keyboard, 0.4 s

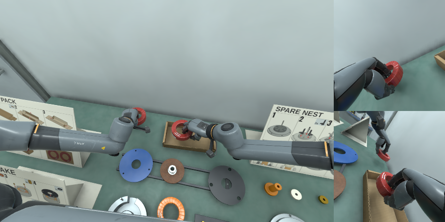R 108 628 343, -15 98 15, -70 -21 69, 18, tips 16 34 123, 25 68 125, 6 70 125, -14 43 56. L -158 629 414, -2 98 18, 9 18 -98, 18, tips 16 -34 123, 25 -67 125, 6 -69 125, -14 -43 56. Base. Head 6 52. Camera 717, 0 79 61, 100 0 0

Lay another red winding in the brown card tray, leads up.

R> a11 w1 q2 x15 L> x15
